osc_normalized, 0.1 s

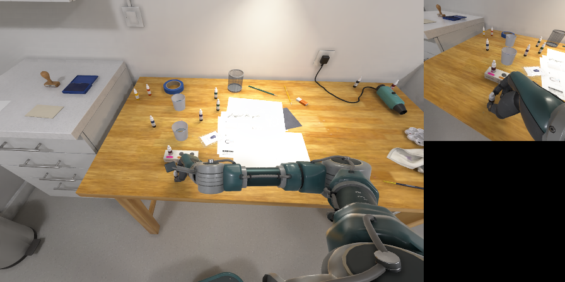R 476 -3 36, 12 51 -85, 97 -23 0, 4, tips 15 31 124, 16 57 125, 7 44 71, -10 40 62, -21 40 56. Base. Head -17 50. Camera 126 -26 615, 61 -19 -77, -29 -96 0

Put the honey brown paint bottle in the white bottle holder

[0.000, 0.000, 0.000, 0.000, 0.000, 0.000, 1.00, 0.000, 0.000, 0.000, 0.000, 0.000, 0.000, 0.000, 0.000, -0.009, 0.000, 0.000, 0.000, 0.000, 0.000, 0.000, 0.000, 0.000, 0.000, 0.000, 0.000]
